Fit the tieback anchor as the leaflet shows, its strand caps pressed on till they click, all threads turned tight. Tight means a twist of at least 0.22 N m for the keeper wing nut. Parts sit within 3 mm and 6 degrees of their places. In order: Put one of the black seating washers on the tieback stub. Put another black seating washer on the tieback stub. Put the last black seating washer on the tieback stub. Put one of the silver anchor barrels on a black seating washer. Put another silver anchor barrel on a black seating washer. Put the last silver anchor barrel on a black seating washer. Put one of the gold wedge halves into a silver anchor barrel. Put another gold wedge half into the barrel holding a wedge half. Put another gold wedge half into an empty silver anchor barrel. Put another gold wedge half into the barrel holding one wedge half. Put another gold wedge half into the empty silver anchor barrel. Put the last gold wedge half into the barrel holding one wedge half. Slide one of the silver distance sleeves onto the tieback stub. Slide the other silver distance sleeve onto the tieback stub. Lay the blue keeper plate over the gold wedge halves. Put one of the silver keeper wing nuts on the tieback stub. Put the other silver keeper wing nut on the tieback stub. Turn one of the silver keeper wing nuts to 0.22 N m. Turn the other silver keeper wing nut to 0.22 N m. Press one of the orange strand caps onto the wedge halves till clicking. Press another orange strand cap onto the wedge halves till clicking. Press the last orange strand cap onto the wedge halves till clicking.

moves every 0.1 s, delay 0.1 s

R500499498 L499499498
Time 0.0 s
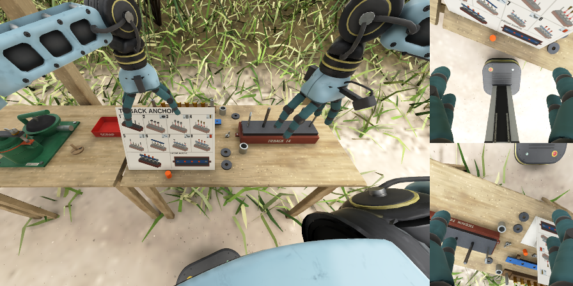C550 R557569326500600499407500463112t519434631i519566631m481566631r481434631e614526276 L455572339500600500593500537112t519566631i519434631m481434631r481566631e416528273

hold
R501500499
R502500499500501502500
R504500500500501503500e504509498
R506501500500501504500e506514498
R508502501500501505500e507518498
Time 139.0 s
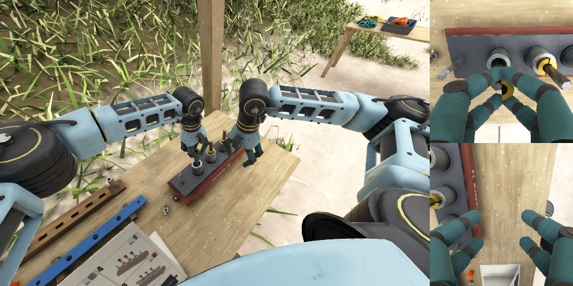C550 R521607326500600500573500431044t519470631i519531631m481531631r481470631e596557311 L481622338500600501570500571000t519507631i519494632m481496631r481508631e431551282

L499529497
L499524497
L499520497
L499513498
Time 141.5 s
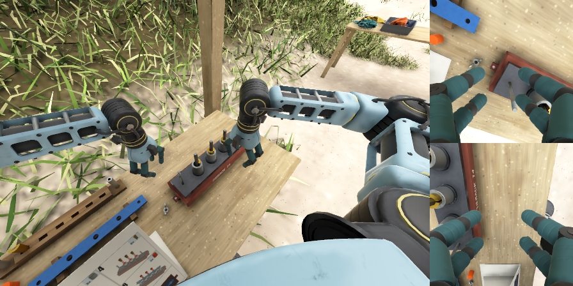C550 R521607327500600499573500431044t519470631i519531631m481531631r481470631e596557311 L440616318500600502522498597037t519526631i519474631m481474631r481526631e390542257

L426518462499479500500
L427518462499480500500
L427517462499480500500
L427517463499480501500
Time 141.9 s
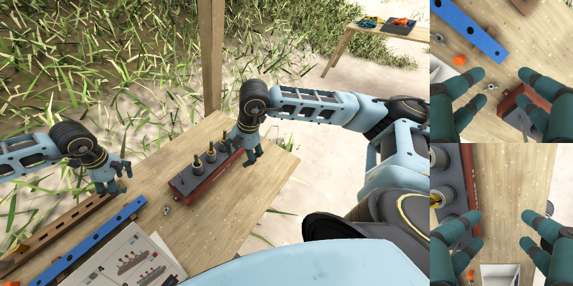C550 R521607327500600499573500431044t519470631i519531631m481531631r481470631e596557311 L416622306501600502498498600037t519526631i519474631m481474631r481526631e379546238

L427518463499479501500
L427518462499479501500
L427518462499479501500e494509454
L427518462499479501500e497508461
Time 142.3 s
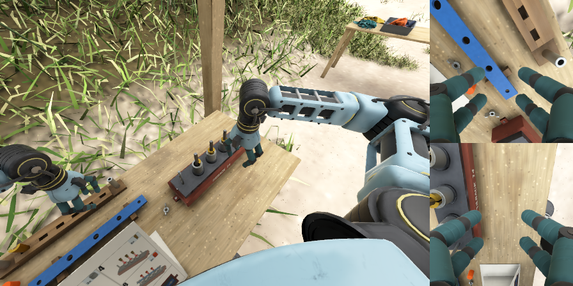C550 R521607327500600500573500431044t519470631i519531631m481531631r481470631e596557311 L391628294500600501474499597037t519526631i519474631m481474631r481526631e375550220

L428517463499479501500e499507467
L428517463499479501500
L428517463499479501500
L428517463500480501500
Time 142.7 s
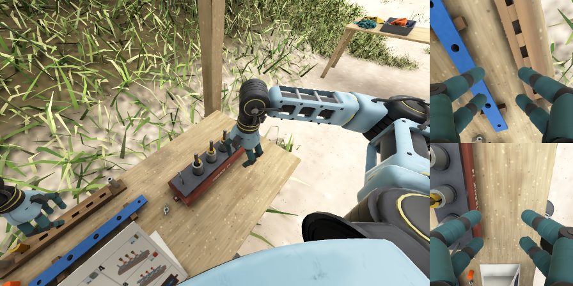C550 R521607327500600500573500431044t519470631i519531631m481531631r481470631e596557311 L367634282500600500452500588037t519526631i519474631m481474631r481526631e375552210

L429517463500480501500
L434515466500481501500
L442513470500484501500
L461508480500489501500
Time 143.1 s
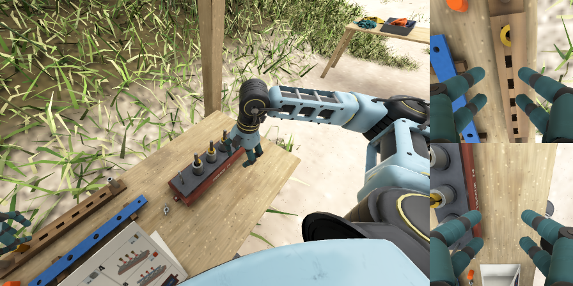C550 R521607327500600500573500431044t519470631i519531631m481531631r481470631e596557312 L343640271501600500433500574037t519526631i519474631m481474631r481526631e375554208

hold
hold
hold
hold
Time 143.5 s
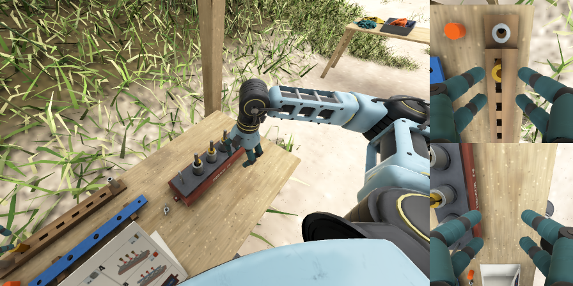C550 R521607327500600500573499431044t519470631i519531631m481531631r481470631e596557311 L336641267500600501428500569037t519526631i519474631m481474631r481526631e375555208

hold
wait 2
L502499499
hold
L502499499
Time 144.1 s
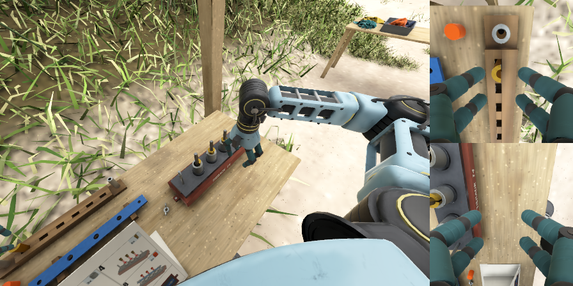C550 R521607327500600500573499431044t519470631i519531631m481531631r481470631e596557311 L336641267500600500428500569037t519526631i519474631m481474631r481526631e375555208

hold
hold
L502508499t500495500i500505500m500505500r500495500
L503517499499500500500
L503524500t500495500i500505500
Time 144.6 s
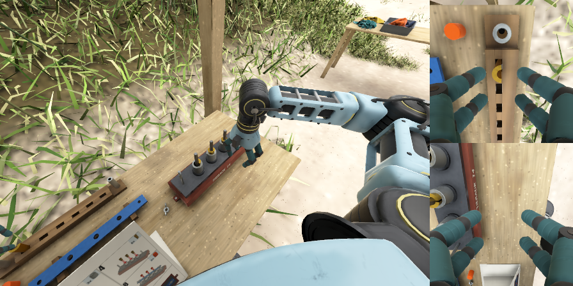C550 R521607327500600500573500431044t519470631i519531631m481531631r481470631e596557312 L336644267500600500428500569030t519523631i519477631m481477631r481523631e375555209

L502525500t500495500i500505500m500505500r500495500
L501521500t500495500i500505500r500495500
L501515499t500495500i500505500m500504500
L501508499t500495500i500505500m500504500r500495500
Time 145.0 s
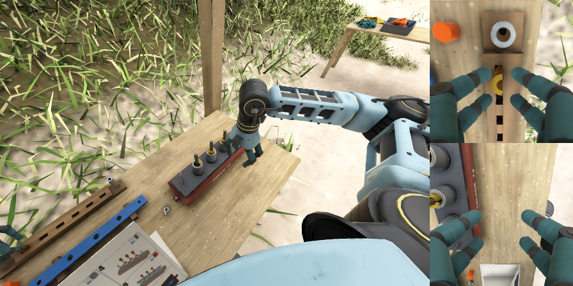C550 R521607327500600500573499431044t519470631i519531631m481531631r481470631e596557311 L337652267500600499428501569018t519517631i519482631m481482631r481518631e375557213

L501503499t500495500i500505500m500504500r500495500
Lt500495500i500505500m500504500
Lt500495500i500505500m500504500r500495500
Lt500495500i500505500m500504500r500495500
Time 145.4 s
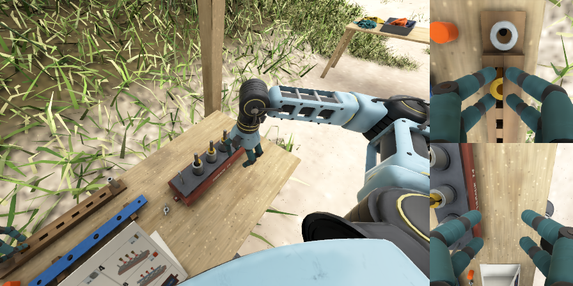C550 R521607327500600500573500431044t519470631i519531631m481531631r481470631e596557311 L337653267500600500428500569007t519511631i519488631m481486631r481513631e375558214

Lt500495500i500505500m500504500
Lt500495500i500505500m500504500r500495500
Li500505500m500504500r500495500
Lm500504500r500495500
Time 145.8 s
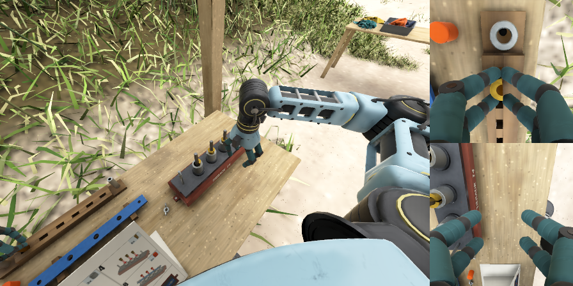C550 R521607327500600500573499431044t519470631i519531631m481531631r481470631e596557311 L337653267500600499428500569000t519506632i519492632m481490631r481508631e375558214

Lm500505500r500499500
Lt500497498i500504498m500502499r500498499
Lt500493497i500509496m500506497r500493497
L501498499r500492496
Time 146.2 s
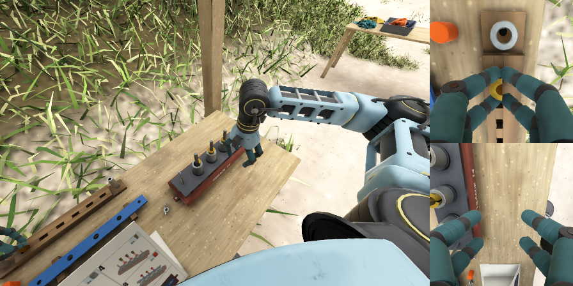C550 R521607327500600500573499431044t519470631i519531631m481531631r481470631e596557311 L337653267500600499428500569000t519506631i519493632m481492631r481507631e375558213

L501494499
L501481499r500494497
L504469501
L518465508500504500500
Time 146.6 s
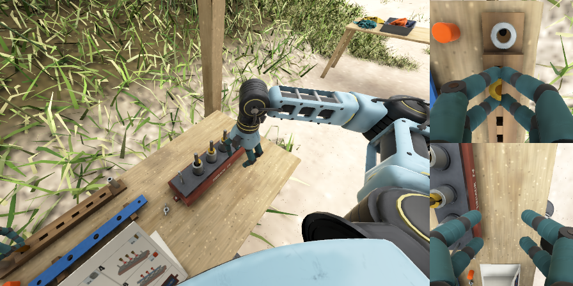C550 R521607327500600500573499431044t519470631i519531631m481531631r481470631e596557311 L337648267500600500428500569000t519505631i519493632m481492631r481506631e375556211

L534469515500509500500
L552474524500515500500
L565478531500519500500
L572480534500522500500
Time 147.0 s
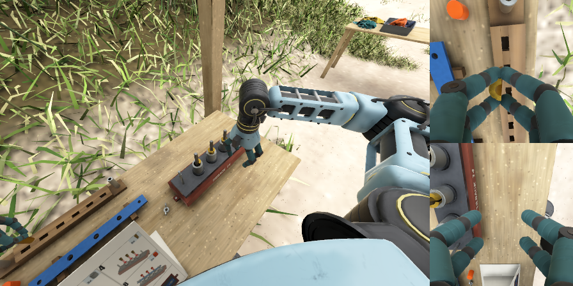C550 R521607327500600500573499431044t519470631i519531631m481531631r481470631e596557312 L351639274499600500438500579000t519505631i519493632m481492631r481506631e375554207

L575480535500523499500
Re501500500 L576480535500524499500e499492525
L576480535500524499500e500491533
L576480535500524499500e501489539
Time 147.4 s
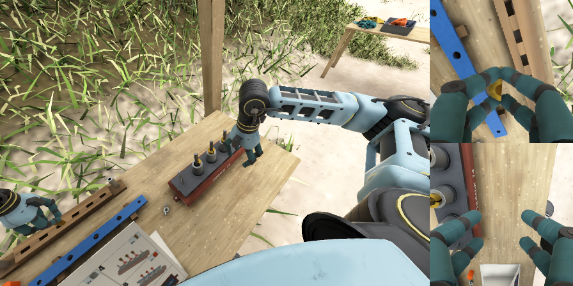C550 R521608327500600500573499431044t519470631i519531631m481531631r481470631e596557311 L376632286499600500462500593000t519505631i519493632m481492631r481506631e375552214

L576480534500524499500e504490546
L576480534500524499500
L576481535500523499500
L576480535500523499500
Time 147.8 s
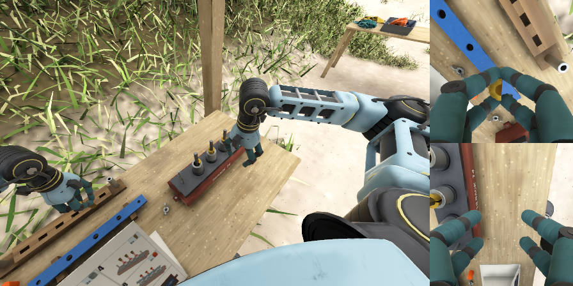C550 R521607327500600500573499431044t519470631i519531631m481531631r481470631e596557311 L401624298499600500489500599000t519505631i519493632m481492631r481506631e376548229

L576481534500523499500
L576481535500524499500e528489561
L576481535500524499500
L577480535500524499500
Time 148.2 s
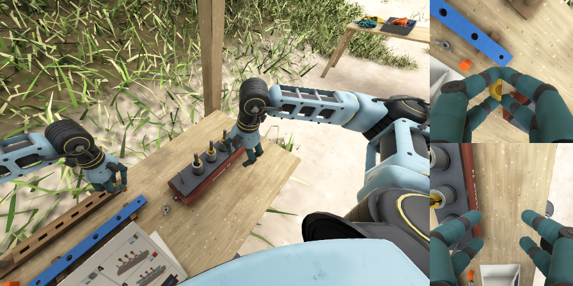C550 R521607327500600500573499431044t519470631i519531631m481531631r481470631e596557311 L426618310499600499516501599000t519505631i519493632m481492631r481506631e385545249

L577480535500524499500
L576480534501523499500
L576480534501523498500
L576481534501523498500
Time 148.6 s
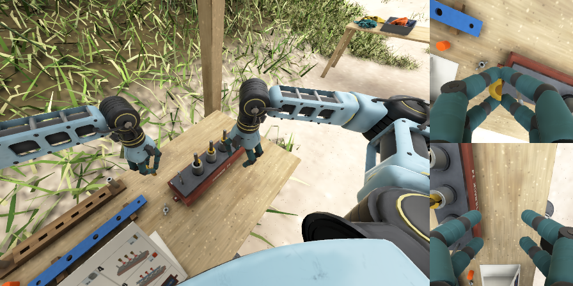C550 R521607327500600500573499431044t519470631i519531631m481531631r481470631e596557311 L451612323499600500542501591000t519505631i519493632m481492631r481506631e400543267

L575481534500523499500
L570482531501522499500
L561484527501519499500
L541489517501513499500
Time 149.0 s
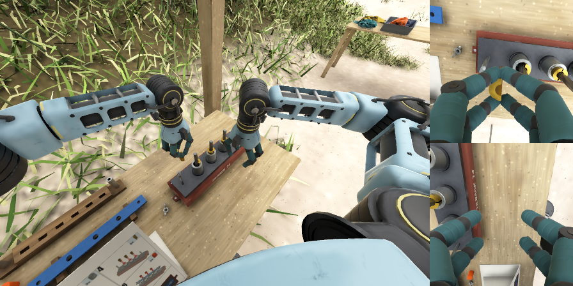C550 R521607326500600500573499431044t519470631i519531631m481531631r481470631e595557311 L474606334499600499564501577000t519505631i519493632m481492631r481506631e422543279

hold
L506498501
hold
hold
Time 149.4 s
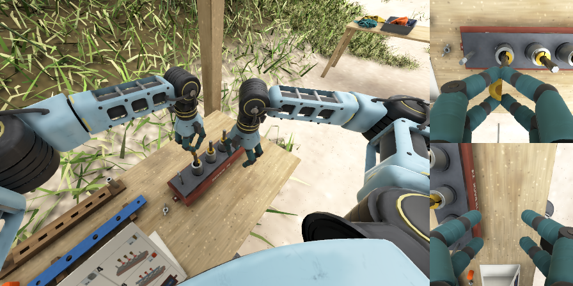C550 R521607326500600500573500431044t519470631i519531631m481531631r481470631e595557311 L480605336499600500568501573000t519505631i519493632m481492631r481506631e427543281

hold
hold
hold
hold
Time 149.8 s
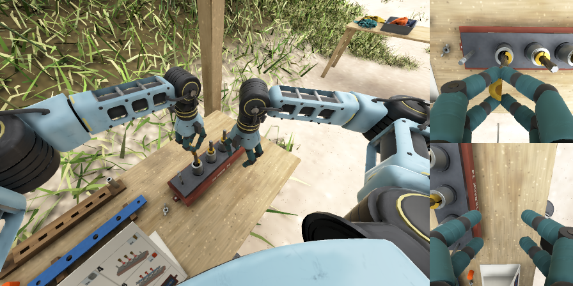C550 R521607326500600499573500431044t519470631i519531631m481531631r481470631e595557311 L480605336500600500568500573000t519505631i519493632m481492631r481506631e427543280

hold
L498515499500500502500
L499530499499501504500
L500544500
L502548501
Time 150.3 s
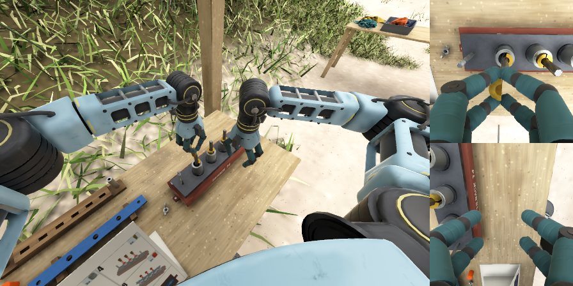C550 R521607327500600500573500431044t519470631i519531631m481531631r481470631e596557311 L480611336497600499569503573000t519505631i519493632m481492631r481506631e430547282

L501545501
L501540500
L500532499
L501525499
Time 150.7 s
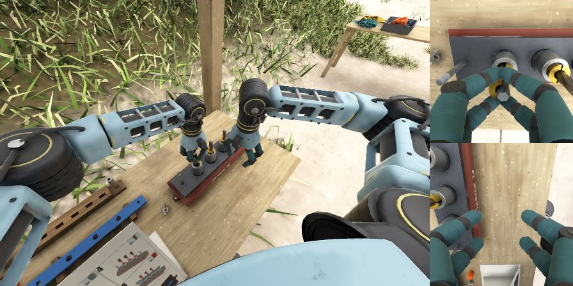C550 R521607326500600500573500431044t519470631i519531631m481531631r481470631e595557311 L480626337496600499569504572000t519505631i519493632m481492631r481506631e432555282

L501515499
hold
hold
hold
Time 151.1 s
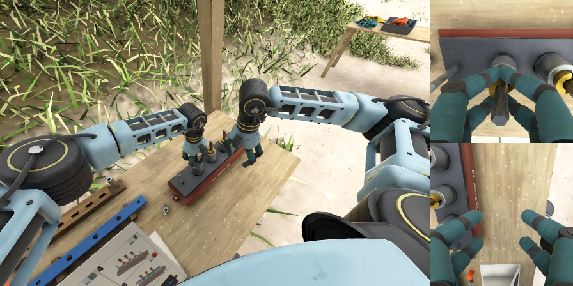C550 R521607327500600500573500431044t519470631i519531631m481531631r481470631e595557311 L480631338496600499569503572000t519505631i519493632m481492631r481505630e433557282

hold
Rt500502500i500496500m500496500r500503500 Lt500498499i500504498m500503499r500497499
Rt500506499i500491498m500491498r500509499 L499501498t500501500i500501500m500501500r500501500
Rt500501500i500499500m500499500r500501500 Lt500502500i500498500m500498500r500502500
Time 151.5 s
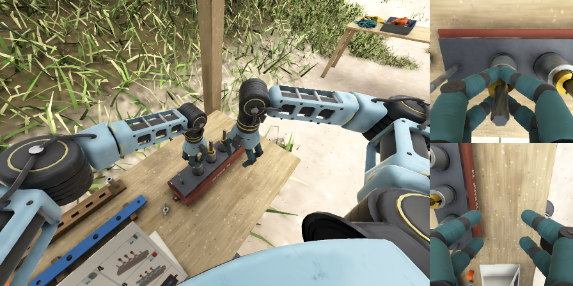C550 R521607327500600500573500431042t519471631i519529631m481529631r481471631e595557311 L480631338496600499569503572000t519505631i519492632m481491631r481505630e433557282

Ri500502500 L499498498t500505500i500496500m500496500r500505500
L499483499500498500500t500513500i500490499m500489499r500512500
R498500500500498500500 L499464499500496500500t500525500i500477498m500476499r500527501
R493502506500486500500t500499500 L496444497500492500500t500532500i500470499m500468500r500533501
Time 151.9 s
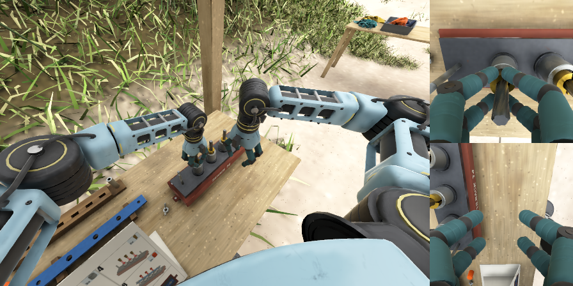C550 R521607327500600499573500431041t519472631i519528631m481528631r481472631e595557311 L480628337496600499568503573012t519514631i519485632m481484631r481512630e432554282

R486505512500472500500 L491435494500488500500t500529500i500471500m500471500r500530501e487462496
R479507519501461500500 L473446485500485500500i500482500m500483500r500519500e468466490
R476509522501456500500 L454466475500484500500
R475510523501453500500 L439489467500484499500t500502500
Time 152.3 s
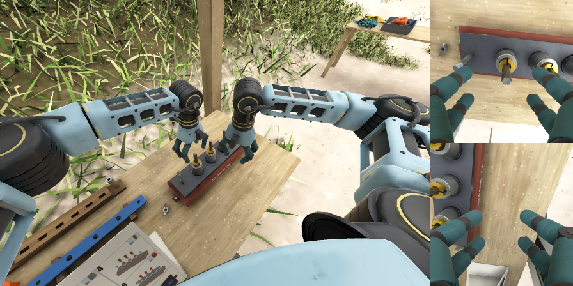C550 R516609331500600499591500458042t519471631i519529631m481529631r481471631e589558315 L475610335496600499557503582074t519546631i519456632m481454631r481544631e422543279

R475510523501452499500 L431504463499484499500
R475509523501452500500 L429513462499484499500
R476509523501452500500 L430516461499484500500
R476509524501453500500 L430516461499484500500
